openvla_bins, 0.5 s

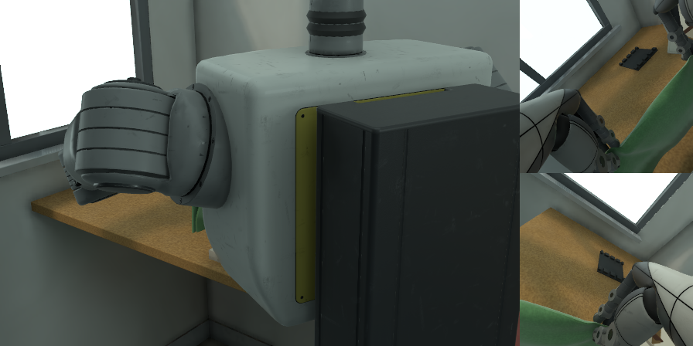R -16 -50 1651, 1 94 35, -59 -28 76, 2, tips 15 31 134, 24 49 134, 7 49 135, -11 46 60. L -141 7 1495, 0 94 34, 59 27 -76, 2, tips 15 -32 134, 25 -50 134, 7 -50 135, -11 -47 60. Base. Camera 672, -2 -94 -33

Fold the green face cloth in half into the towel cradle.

128 128 128 128 128 128 0 128 128 128 128 128 128 128 128 128 128 128 128 128 128 128 128 128 128 0 128 128 128 128 128 128 128 128 128 128 128 128 55 92 128
